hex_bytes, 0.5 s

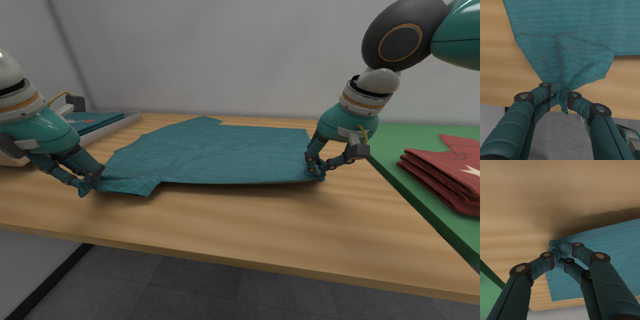R 176 198 314, -3 95 32, -99 -8 14, 0, tips 0 -6 145, 12 7 147, -12 -6 143. L -289 192 261, -7 95 31, 98 12 -14, 0, tips 0 8 146, 12 -4 148, -12 -5 147. Base. Head 8 30. Camera 271, 0 50 87, 100 0 0

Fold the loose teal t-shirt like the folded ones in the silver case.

74F7FF7C783189F7FEFF38008008008008008008008008009FA7C16657B57F57E8FFF800800800800800800800800800800800800800800
